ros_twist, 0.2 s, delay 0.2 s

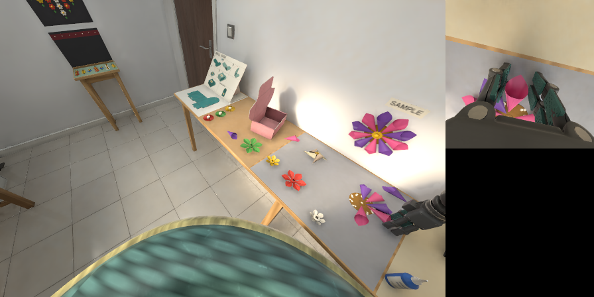R 463 -613 803, 1 0 -100, -72 69 0, 46. Base. Camera 127 18 1450, 65 16 -75, 25 -97 0

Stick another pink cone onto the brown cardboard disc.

twist: {linear: {x: 0.000, y: 0.000, z: -0.002}, angular: {x: 0.00, y: 0.00, z: 0.00}}
gripper: {position: 0.050}
cmd_vel: {linear: {x: 0.000, y: 0.000}, angular: {z: 0.00}}
